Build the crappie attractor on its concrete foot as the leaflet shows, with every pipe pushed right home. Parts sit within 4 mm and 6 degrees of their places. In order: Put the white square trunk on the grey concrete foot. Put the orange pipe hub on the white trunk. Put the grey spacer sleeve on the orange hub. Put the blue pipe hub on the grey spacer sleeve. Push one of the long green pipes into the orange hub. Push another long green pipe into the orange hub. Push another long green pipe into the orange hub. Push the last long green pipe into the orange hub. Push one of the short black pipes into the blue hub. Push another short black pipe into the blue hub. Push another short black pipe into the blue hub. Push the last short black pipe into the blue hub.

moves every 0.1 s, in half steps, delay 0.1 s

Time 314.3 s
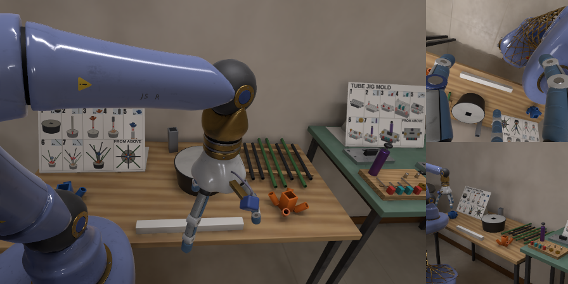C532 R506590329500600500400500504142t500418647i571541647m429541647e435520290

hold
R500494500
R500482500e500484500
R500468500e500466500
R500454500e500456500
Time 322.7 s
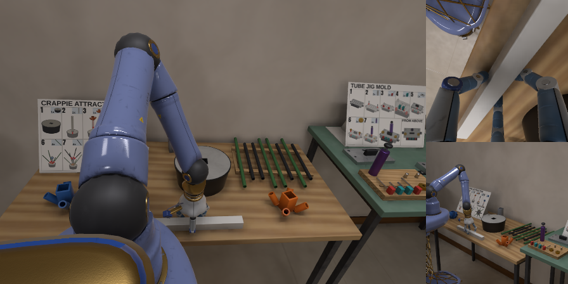C532 R494670388499599512489488599045t500475647i528518647m472518647e459535388

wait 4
R500498500
hold
hold
R500478500
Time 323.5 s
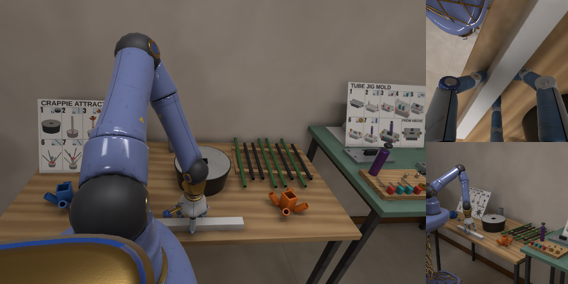C532 R494670388499599512489488599045t500473647i528516646m472515646e459535388

R498456501
R498432507506506508500
R495418514514514517500
R494414525521524527500
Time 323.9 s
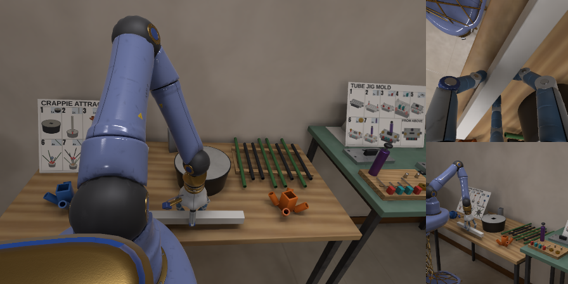C532 R493660389496599515492485599045t500472647i528515646m472515646e461526383

R490420533524530534500
R490426539527532537500
R492424542528532539500
R494420545528534539500
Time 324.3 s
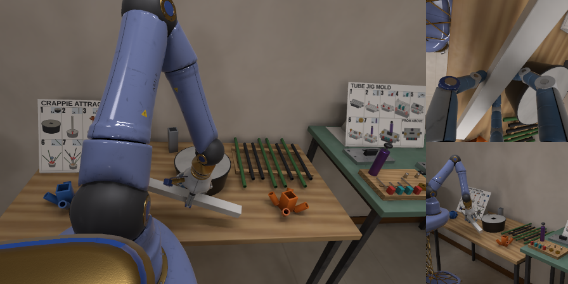C532 R491643397478591535518469593045t500472647i528515646m472515646e471512371

R497416548528534539500
R501410553530534538500
R505408555530536538500
R509408554530536538500
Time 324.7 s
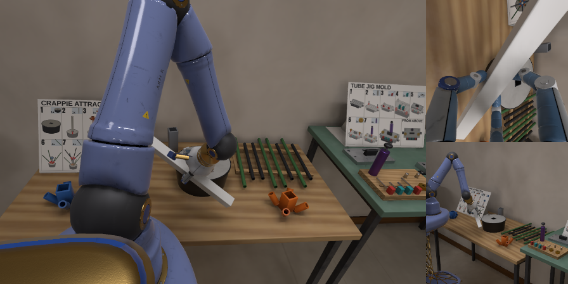C532 R490624408467574558550461578045t500472647i528515646m471515646e477505362

R510414555531534537500
R513420559533534535500
R515428562533534535500
R518440562533534535500
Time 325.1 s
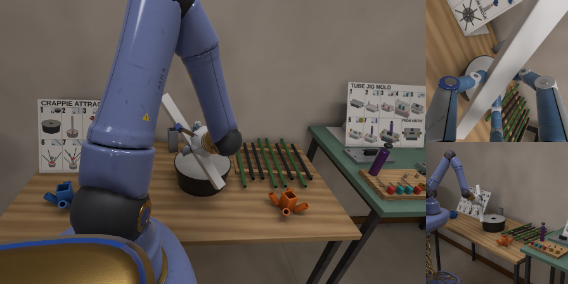C532 R493604422469548582579465550045t500472647i527515646m471515646e480501355

R519452564533534535500
R520464565533534535500
R522478567531534534500
R522490567531532534500
